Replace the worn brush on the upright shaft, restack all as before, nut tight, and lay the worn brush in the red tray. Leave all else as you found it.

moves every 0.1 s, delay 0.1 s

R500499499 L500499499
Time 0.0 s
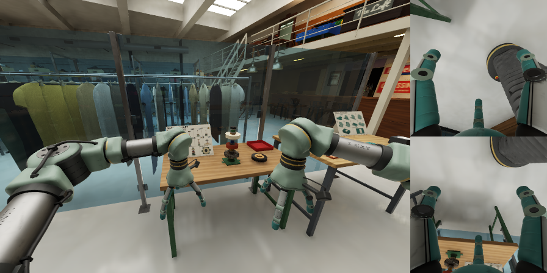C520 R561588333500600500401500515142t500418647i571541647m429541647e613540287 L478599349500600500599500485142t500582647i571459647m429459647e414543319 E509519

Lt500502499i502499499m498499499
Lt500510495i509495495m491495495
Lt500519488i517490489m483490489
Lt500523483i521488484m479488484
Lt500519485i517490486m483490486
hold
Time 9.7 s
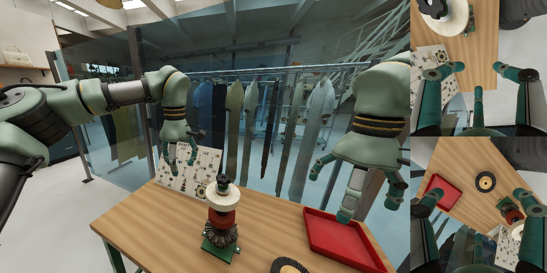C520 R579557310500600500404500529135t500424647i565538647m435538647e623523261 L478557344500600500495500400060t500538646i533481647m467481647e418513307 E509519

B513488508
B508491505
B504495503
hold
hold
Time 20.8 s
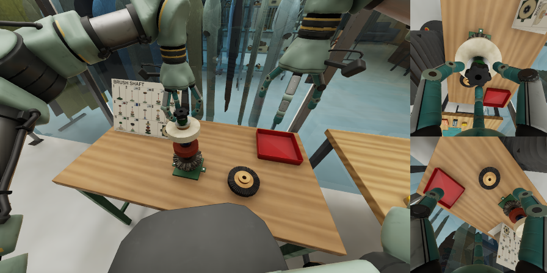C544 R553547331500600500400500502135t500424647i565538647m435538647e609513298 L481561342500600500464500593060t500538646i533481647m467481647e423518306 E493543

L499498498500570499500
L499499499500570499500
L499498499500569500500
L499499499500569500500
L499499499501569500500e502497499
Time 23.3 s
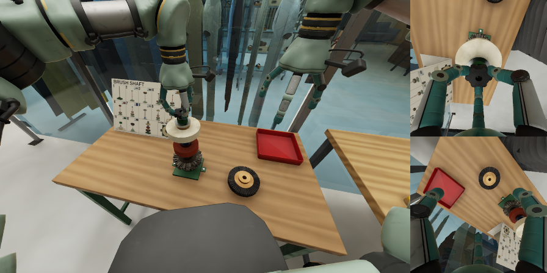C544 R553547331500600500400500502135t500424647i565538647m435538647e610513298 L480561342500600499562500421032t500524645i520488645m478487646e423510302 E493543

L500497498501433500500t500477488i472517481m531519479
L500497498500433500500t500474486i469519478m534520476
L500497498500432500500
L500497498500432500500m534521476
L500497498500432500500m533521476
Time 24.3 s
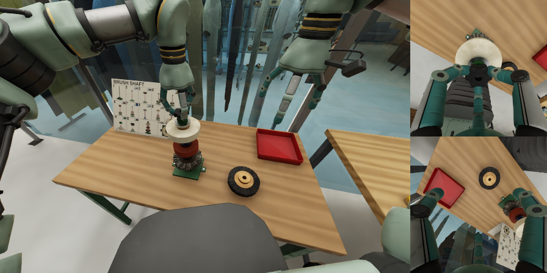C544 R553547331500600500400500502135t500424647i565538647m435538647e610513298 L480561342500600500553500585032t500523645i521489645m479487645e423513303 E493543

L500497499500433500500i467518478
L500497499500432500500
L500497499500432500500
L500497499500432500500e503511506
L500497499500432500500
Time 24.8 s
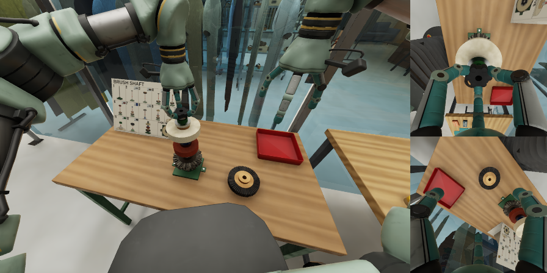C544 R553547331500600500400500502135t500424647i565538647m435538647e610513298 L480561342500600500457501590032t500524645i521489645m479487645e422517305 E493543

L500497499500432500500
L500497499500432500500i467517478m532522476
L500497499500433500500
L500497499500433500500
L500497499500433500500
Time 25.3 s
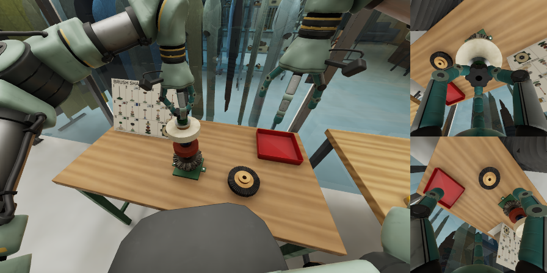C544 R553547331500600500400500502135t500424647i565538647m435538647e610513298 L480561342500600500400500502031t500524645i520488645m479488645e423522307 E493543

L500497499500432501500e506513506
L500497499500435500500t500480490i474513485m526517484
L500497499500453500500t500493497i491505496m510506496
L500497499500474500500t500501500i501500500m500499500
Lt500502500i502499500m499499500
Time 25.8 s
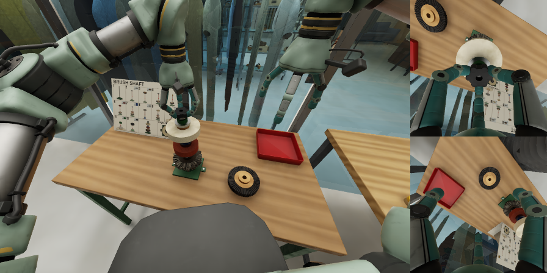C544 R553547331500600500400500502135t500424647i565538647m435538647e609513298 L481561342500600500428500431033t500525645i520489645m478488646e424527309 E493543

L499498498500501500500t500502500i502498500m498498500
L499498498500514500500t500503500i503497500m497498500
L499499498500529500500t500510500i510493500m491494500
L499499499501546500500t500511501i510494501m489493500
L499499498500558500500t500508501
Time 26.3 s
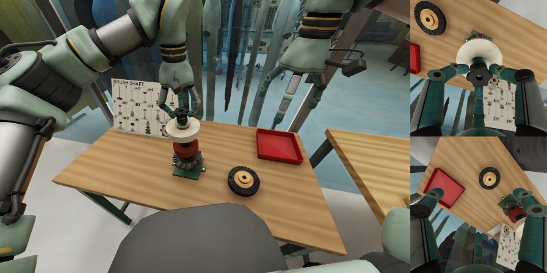C544 R553547331500600500400500502135t500424647i565538647m435538647e609513298 L481560342500600500418500443049t500533646i527484646m471484646e424526309 E493543

L499499498500566500500t500502501m497498500
L499499498500569500500
L499499499500569499500m502501500
L499498499500569499500e500492497
L499498499500569500500
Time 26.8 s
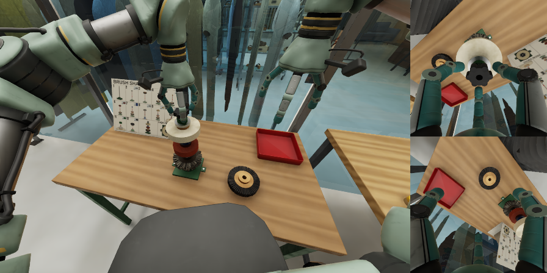C544 R553547331500600500400500502135t500424647i565538647m435538647e609513298 L481560342500600500407500537060t500538647i533481646m467481646e423520307 E493543

L499499499501570500500
L499499498500570500500
L499499498500570500500
L499498498500569500500
L499499499500569499500
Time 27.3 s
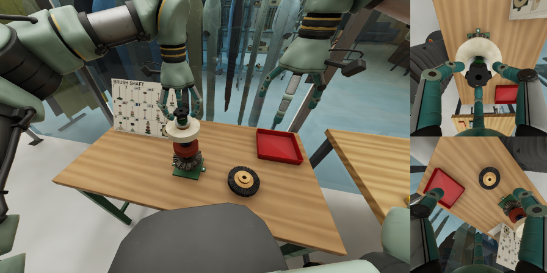C544 R553547331500600500400500502135t500424647i565538647m435538647e609513298 L481560342500600500495500600059t500538647i533481646m467481646e423515304 E493543

L499499499500569499500
L499499499500569500500e502497499
L499498499501570500500
L499499498501570500500
L499499498500570499500
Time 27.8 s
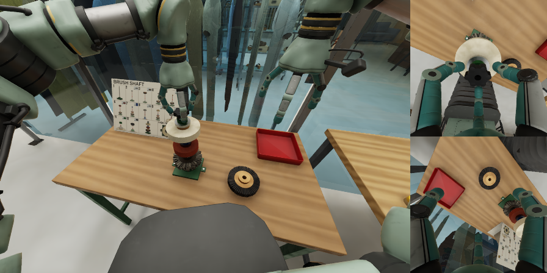C544 R553547331500600500400500502135t500424647i565538647m435538647e609513298 L481560342500600500583500555059t500538647i533481646m467481646e423512303 E493543

L499499498500569500500
L499499499500569500500
L499499499500569500500
L499498499500570500500
L499498499500570500500
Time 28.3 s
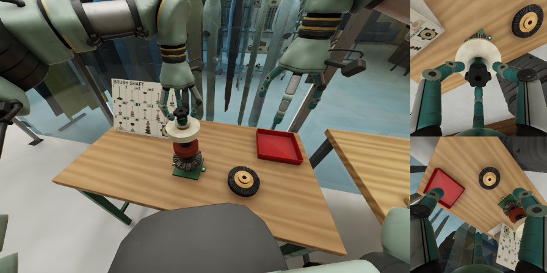C544 R553547331500600500400500502135t500424647i565538647m435538647e609513298 L480560342500600500594500467059t500538647i533481646m467481646e423510302 E493543

L499498499500570499500
L499499498500566500500t500495500i497502500m503502500
L499499498500548500500t500487500i490506500m510506500
L499499498500527500500
L499499499500510500500t500487500i490506500m510506500
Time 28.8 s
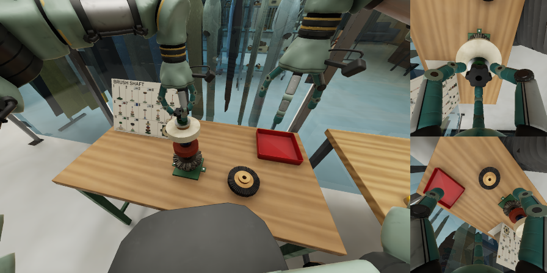C544 R553547331500600500400500502135t500424647i565538647m435538647e609513298 L481560342500600500531500405046t500530647i528484647m472484646e424508301 E493543

L499499499t500494500i491505500m510505500
Lt500492497i492504497m508505497
Lt500484492i483510490m518510490
Lt500475486i473516482m528516481
Lt500472484i471518479m532518478
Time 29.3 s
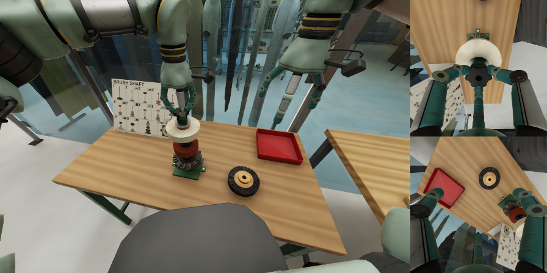C544 R553547331500600500400500502135t500424647i565538647m435538647e609513298 L481561342500600500526500404033t500524647i520488645m478487646e424508301 E493543

Lt500470483i470519478m533519476
L499498499500488500500t500471483
L499498499500467500500e500506503
L499498499501447500500i470519478m532520477
L499497499501436500500t500474486i472518481m529520480
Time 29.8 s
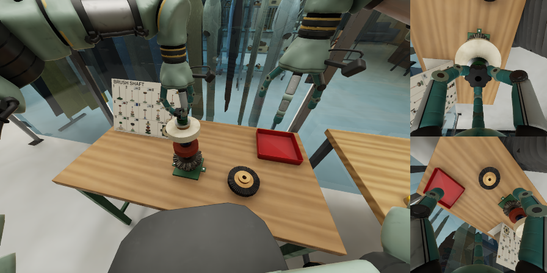C544 R553547331500600500400500502135t500424647i565538647m435538647e609513298 L481561342500600499546500411031t500523646i520488645m479486645e424508301 E493543

L499497499501433500500t500479489i477515486m523517485
L499498499500432500500t500476487i474517483m527519482
L499498499500432500500t500473485i471518480m530520479
L499498498500432500500t500471484i470519478m531521477
L500498498500433500500t500474486i473517481m528520480
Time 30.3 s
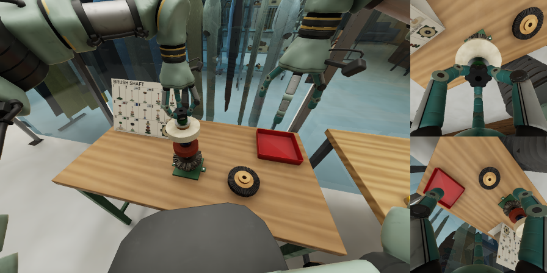C544 R553547331500600500400500502135t500424647i565538647m435538647e609513298 L480560342500600500600500500032t500524646i520488645m479487645e423510302 E493543

L500497498500433500500t500471484i470519478m531521477e500509505
L500497498500433500500
L500497498500432500500m531522477
L500497498500432500500
L500497497500432500500
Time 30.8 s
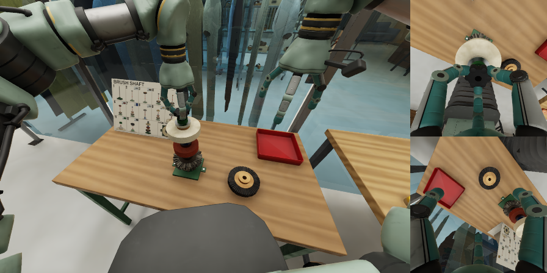C544 R553547331500600500400500502135t500424647i565538647m435538647e610513298 L480561342500600500553500585031t500523646i520488645m479487645e423514303 E493543

L500497498500433500500
L500498498500433500500
L501498498500432500500m530523477
L501497498500432500500e504511506
L501497498500432500500
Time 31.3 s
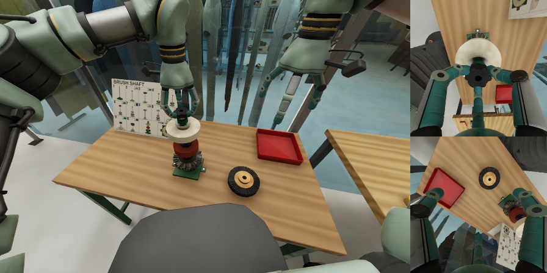C544 R553547331500600500400500502135t500424647i565538647m435538647e610513298 L480561342500600500457500590031t500524646i520489645m480487645e422517305 E493543

L501498498500433500500
L501497498500433500500
L501498498500433500500
L501498499500432500500
L501498499500432500500t500471484m529523477
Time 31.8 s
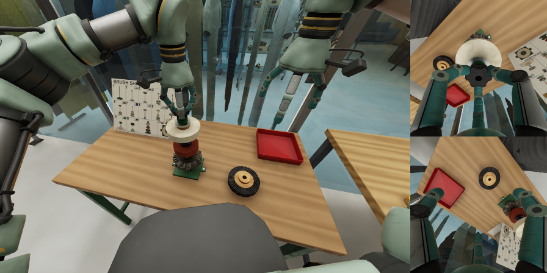C544 R553547331500600500400500502135t500424647i565538647m435538647e610513298 L480560342500600500402500522031t500524646i520489645m479487645e423520306 E493543

L501497499500432500500e504514506
L501497499500433500500
L501497499500444499500t500484493i483510491m516513491
L500498499501464500500t500499500i500500501m501500500
L500498499501484500500t500501500i501499500m499499500
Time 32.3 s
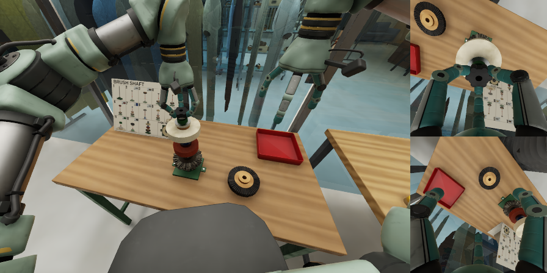C544 R553547331500600500400500502135t500424647i565538647m435538647e610513298 L481560342500600500428500431033t500526646i521489645m478488646e424526309 E493543

Lt500502500i502498500m498498500
L500499499500508500500t500502499i503498499m498498499
L500499499500521499500t500507499i507495500m493496500
L499498499500538499500t500511500i510494501m489493501
L499498499500552500500m489493501
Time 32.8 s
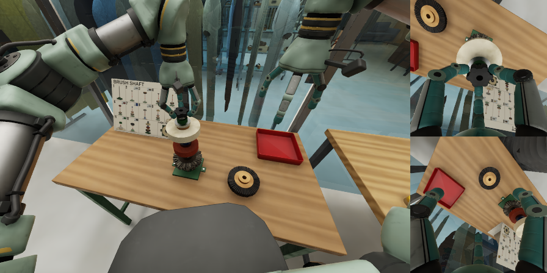C544 R553547331500600500400500502135t500424647i565538647m435538647e609513298 L481560342500600500421500438045t500531646i526485645m473485646e424525309 E493543

L498498498500563500500t500505501m495497501
L499499498500568500500t500501500m499500500
L499499498500569500500i501499500
L499499499500569500500m501501500e501492497
L499499499500569500500
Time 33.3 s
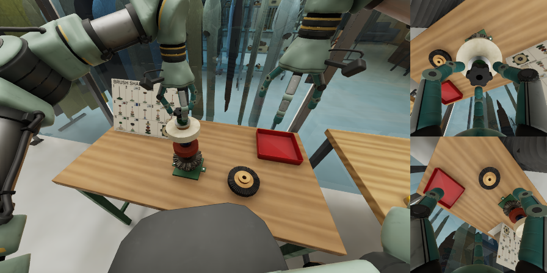C544 R553547331500600500400500502135t500424647i565538647m435538647e609513298 L481560342500600500407500537060t500538646i533481646m466481647e423519306 E493543

L499499499500569500500
L499499498500570499500
L499498498500570499500
L499498498500570499500
L499499499501569500500
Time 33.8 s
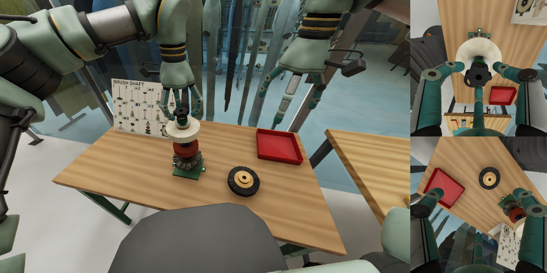C544 R553547331500600500400500502135t500424647i565538647m435538647e609513298 L481560342500600499485501599060t500538646i533481646m467481647e423515304 E493543

L499499499501569500500
L499499499501569500500
L499498498500569500500e502497499
L499499498500569500500
L499499499500570500500
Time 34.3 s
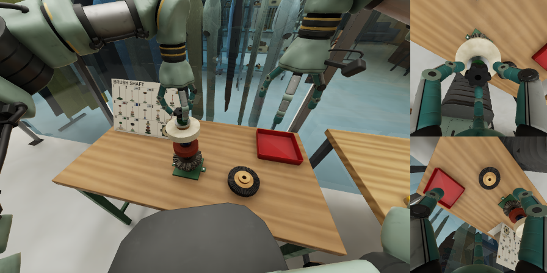C544 R553547331500600500400500502135t500424647i565538647m435538647e609513298 L480560342500600500577500564060t500538646i533481646m467481647e423512303 E493543

L499499499500570500500
L499498499500570500500
L499499498500569500500
L499499498500569499500
L499499498500569499500
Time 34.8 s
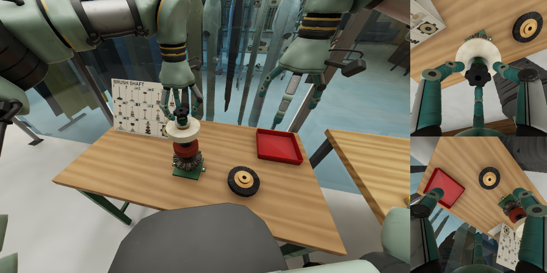C544 R553547331500600500400500502135t500424647i565538647m435538647e609513298 L480560342500600500597500476060t500538646i533481646m467481647e423510302 E493543

L499498499500570499500
L499499499500570500500
L499499499500558500500t500492500i493504500m507504500
L500499499500538500500t500488500i490506500m510506500
L499499499500518500500t500488500i490506500m510506500
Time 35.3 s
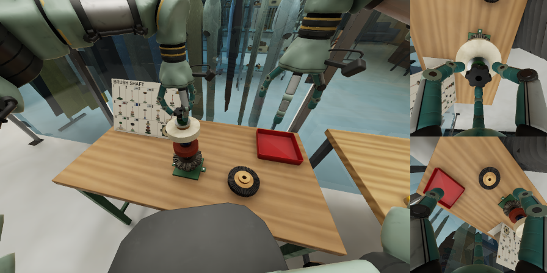C544 R553547331500600500400500502135t500424647i565538647m435538647e609513298 L481560342500600500535500406053t500534647i530483646m470483647e424508301 E493543

Lt500488500i490506500m511506500
Lt500498499i497502499m504502499
Lt500490495i487507494m514508493
Lt500482491i478513487m524514486
Lt500480490i475514485m525515484
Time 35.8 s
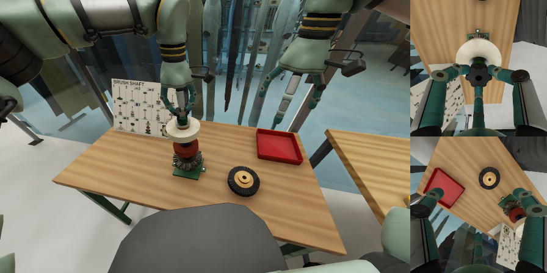C544 R553547331500600500400500502135t500424647i565538647m435538647e609513298 L480560342500600500526500403034t500525646i522488646m478488646e424508301 E493543

L500498498500488500500t500481491i476513486m524513486
L500497498501466500500t500479489i473515483m527515483
L500497498501446500500t500480491i475514485m526514485e500507504
L500497498500436500500t500482492i477513487m524513487
L500497498500433500500t500480490i474515483m527515483
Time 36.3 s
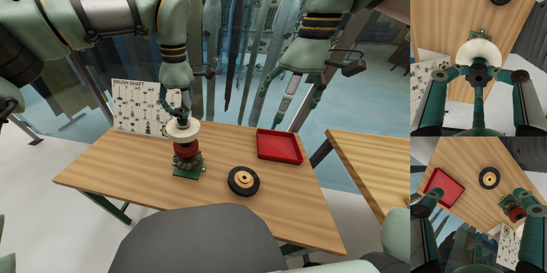C544 R553547331500600500400500502135t500424647i565538647m435538647e610513298 L481560342500600500562500422032t500524645i521488645m479488646e424508301 E493543

L500497498500432500500t500481491i475514485m525514485
L500497498500432500500t500483492i477513486m524513486
L500497498500432500500t500480490i473515483m527515483
L500497498500432500500t500477488i470517480m530517480
L500497498500432500500t500475486i467519476m533519476
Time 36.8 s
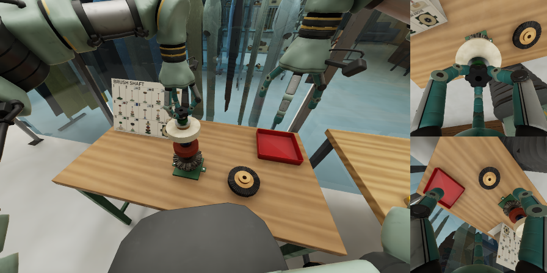C544 R553547331500600500400500502135t500424647i565538647m435538647e610513298 L481560342500600500599500511032t500523645i521488645m479487646e423510302 E493543

L500497498500432500500i467519477
L500497498500432500500m532519477
L500497498500432500500e501509505
L500497498500433500500
L500497498500433500500
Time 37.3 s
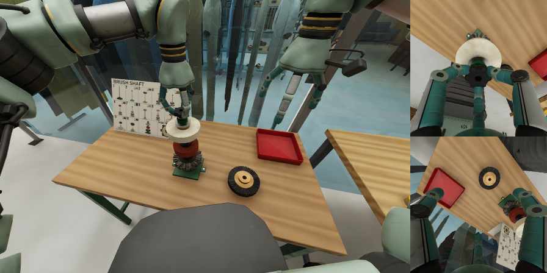C544 R553547331500600500400500502135t500424647i565538647m435538647e610513298 L480560342500600500535500594032t500523645i522488645m480487645e423514303 E493543

L500497498500432500500
L501497498500432500500
L501497498500432500500
L501497498500432500500i466517476e503511506
L501497498500432500500
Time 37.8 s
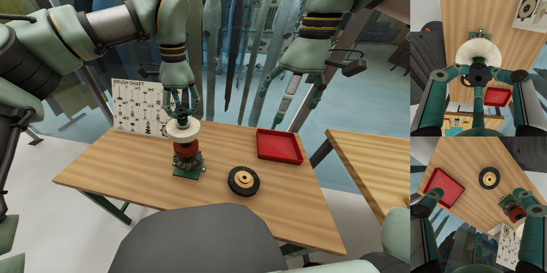C544 R553547331500600500400500502135t500424647i565538647m435538647e610513298 L480560342500600500439500579032t500523645i522489645m480488645e423517305 E493543

L501497498500433500500
L501497498500433500500
L501497499500433500500
L501497499500432500500
L501497499500432500500e506513507
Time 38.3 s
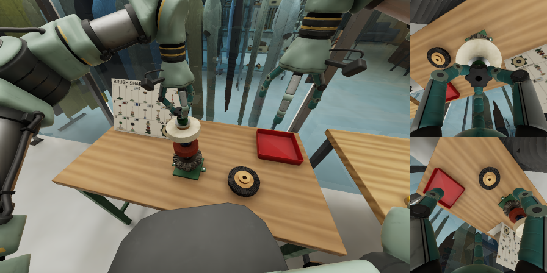C544 R553547331500600500400500502135t500424647i565538647m435538647e610513298 L480560342500600500400500491032t500523645i521488645m479488645e423521307 E493543

L501497499500432500500
L500497499500443500500t500487495i481509491m518510491
L500497499500464500500t500499500i500500501m501500500
L500497499500484500500t500501500i501499500m499499500
Lt500502500i502499500m498499500
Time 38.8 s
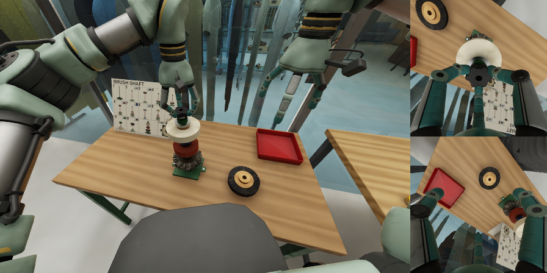C544 R553547331500600500400500502135t500424647i565538647m435538647e610513298 L480560342500600500430500428034t500525646i522488646m478488646e424525308 E493543

L500498499501508500500t500503499i503498499m498498499
L500498498501521500500t500508500i507496500m493495500
L499499498501538500500t500512500i508495500m490493500
L499499498500552500500t500512501i507495501m489493501
L499499499500563500500t500505501m495497501
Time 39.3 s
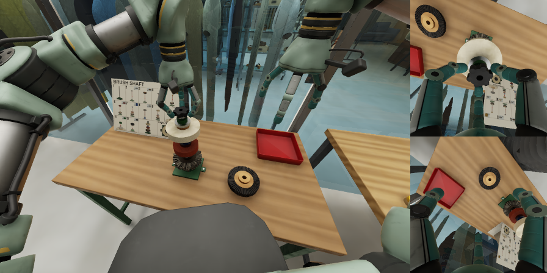C544 R553547331500600500400500502135t500424647i565538647m435538647e609513298 L481559342500600500414500449054t500536646i530484646m470482646e423524308 E493543

L499499499500568500500t500500501
L499499499500569500500m501501500
L499499499500569500500
L499498499500569500500e501493497
L499498498500570500500
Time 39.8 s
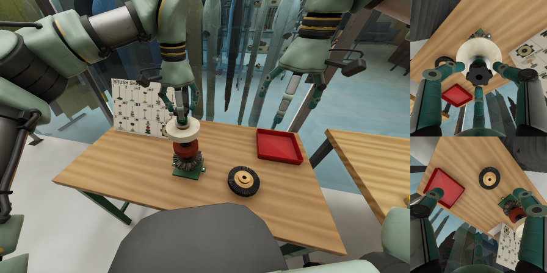C544 R553547331500600500400500502135t500424647i565538647m435538647e609513298 L481560342500600500411500545060t500538647i532481646m466481647e423518306 E493543

L499499498500570500500
L499499498500570500500
L499499499500569500500
L499498499500569499500
L499498499500569499500
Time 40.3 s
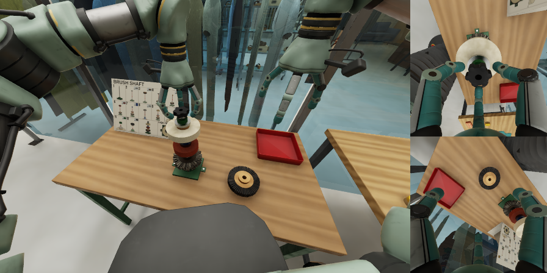C544 R553547331500600500400500502135t500424647i565538647m435538647e609513298 L481559342500600500504501600060t500538647i532481646m466481647e423514304 E493543

L499499499500569499500
L499499498501569500500
L499499498501570500500
L499499498500570500500e501498499
L499499499500570500500
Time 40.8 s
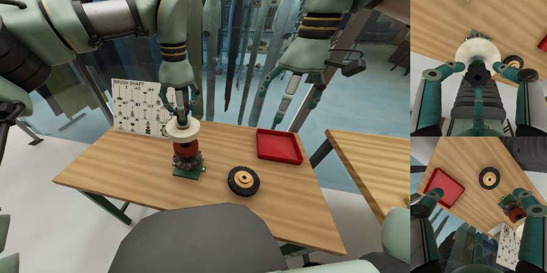C544 R553547331500600500400500502135t500424647i565538647m435538647e609513298 L481560342500600500588500548060t500538647i532481646m467481647e423511302 E493543

L499499499500569500500
L499499499500569499500
L499498498500569499500
L499499498500570500500
L499498499500570500500
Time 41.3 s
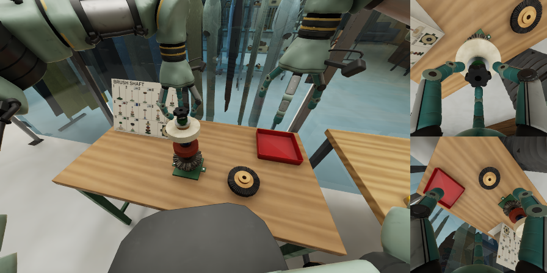C544 R553547331500600500400500502135t500424647i565538647m435538647e609513298 L481560342500600500586500449060t500538647i532481646m466481647e423509301 E493543

L499499499500570500500
L499499499500558500500t500491500i493504500m507504500
L499499499500538500500t500488500i490506500m510506500
L499499498500518500500t500487500i490506500m510506500
Lt500488500i490506500m511506500
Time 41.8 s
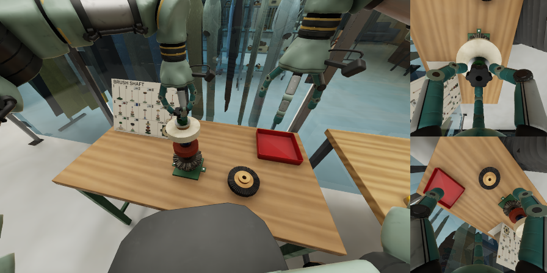C544 R553547331500600500400500502135t500424647i565538647m435538647e609513298 L481560342500600500528500404040t500527647i524486646m474486647e424507300 E493543

Lt500499500i496502500m509505500
L499499499t500494497i494504497m507504497
Lt500483491i479512488m521512488
Lt500471485i468519478m533519477
L500498498500488500500t500478489i475515485m526515484
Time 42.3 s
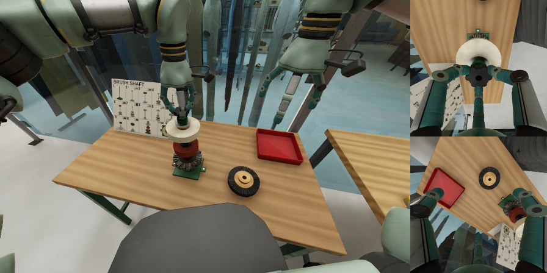C544 R553547331500600500400500502135t500424647i565538647m435538647e610513298 L481560342500600500527500404032t500524646i520488646m478487646e424507300 E493543

L500497499501466500500t500476488i473517483m529517482
L500497499501446500500t500473485i470519479m531519478
L500497499501435500500t500476488i473517483m528517482e499507503
L500497499500433499500t500474486i470519479m531519478
L500497499500432499500t500471484i467520476m534521475
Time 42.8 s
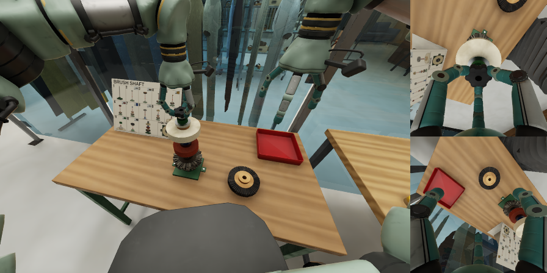C544 R553547331500600500400500502135t500424647i565538647m435538647e610513298 L481560342500600500583500445032t500523646i520488646m478487646e424509301 E493543

L500496499500432500500i467521476
L500496498500432500500
L500496498500432500500
L500496498501432500500
L500496498500432500500
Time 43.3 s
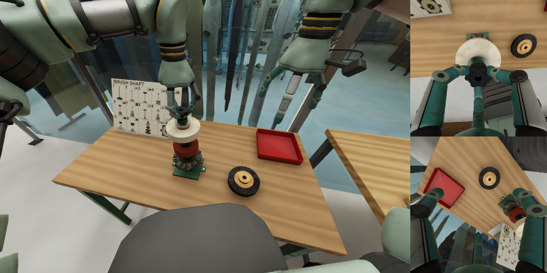C544 R553547331500600500400500502135t500424647i565538647m435538647e610513298 L481560342500600499595500532031t500523646i520488646m479487646e423510302 E493543

L500496498500432500500e502508505
L500495498500432500500e502509505
L500495498500432500500
L500495498500432500500
L500495498500432500500
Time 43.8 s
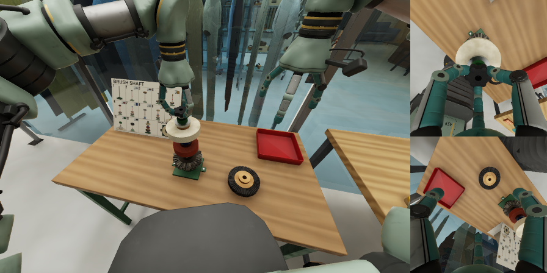C544 R553547331500600500400500502135t500424647i565538647m435538647e610513297 L480559342500600500524500597031t500523646i521488646m479487646e423513303 E493543

L500495498500432500500
L500495498500432500500i466520475m532522475
L500494498500433500500
L500494498500433500500
L501494498500432500500e504510506
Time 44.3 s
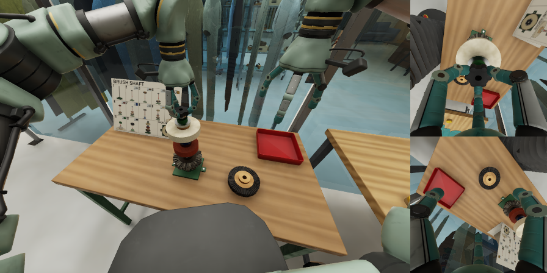C544 R553547331500600500400500502135t500424647i565538647m435538647e610513297 L480559342500600500424500565031t500523646i521488646m479487646e423516305 E493543

L501494498500432500500
L501494498500432500500
L501494498501432500500
L501494498501432500500
L500493498501432500500
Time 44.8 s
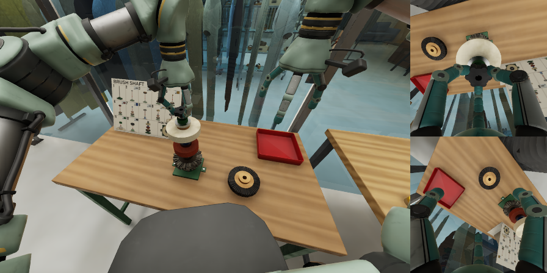C544 R553547331500600500400500502135t500424647i565538647m435538647e610513297 L481559342500600500402500479031t500523646i520489646m479487646e423520306 E493543

L500493499500432500500
L500493499500432500500
L500496499500444500500
L500499499500466500500
hold
